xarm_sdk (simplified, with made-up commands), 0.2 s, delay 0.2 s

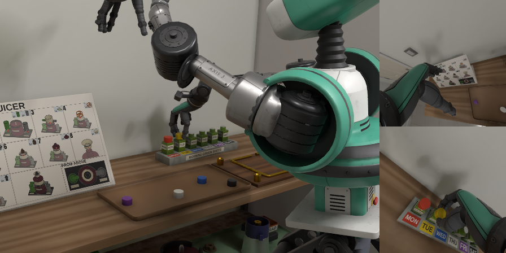R 660 -441 88, 0 -1 -100, 94 -34 0, 20, tips 14 28 124, 25 64 125, 6 63 125, -10 43 56, -22 41 51. L 597 -13 493, 0 0 -100, -100 0 0, 96, tips 15 12 123, 21 -106 124, 4 -106 125, -13 -107 122, -28 -104 102. Base. Camera -231 1146 637, 45 -85 -27, -87 -48 4
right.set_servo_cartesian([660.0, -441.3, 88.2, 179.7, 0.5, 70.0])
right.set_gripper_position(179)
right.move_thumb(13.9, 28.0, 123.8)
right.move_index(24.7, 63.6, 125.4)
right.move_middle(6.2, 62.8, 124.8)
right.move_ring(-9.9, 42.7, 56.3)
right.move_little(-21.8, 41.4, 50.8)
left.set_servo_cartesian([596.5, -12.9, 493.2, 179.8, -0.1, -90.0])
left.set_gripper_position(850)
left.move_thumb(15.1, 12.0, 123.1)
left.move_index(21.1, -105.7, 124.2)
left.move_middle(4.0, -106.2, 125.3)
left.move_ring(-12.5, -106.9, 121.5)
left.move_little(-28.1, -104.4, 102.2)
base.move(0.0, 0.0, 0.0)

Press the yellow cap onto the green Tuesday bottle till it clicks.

right.set_servo_cartesian([660.6, -441.9, 70.4, 179.6, 0.5, 70.0])
right.set_gripper_position(43)
right.move_thumb(19.8, 64.1, 108.4)
right.move_index(20.5, 43.8, 118.2)
right.move_middle(5.2, 45.9, 117.0)
right.move_ring(-10.0, 42.6, 56.2)
right.move_little(-21.1, 40.6, 51.5)
left.set_servo_cartesian([596.3, -13.0, 493.3, 179.8, -0.1, -90.0])
base.move(0.1, 0.0, 0.0)
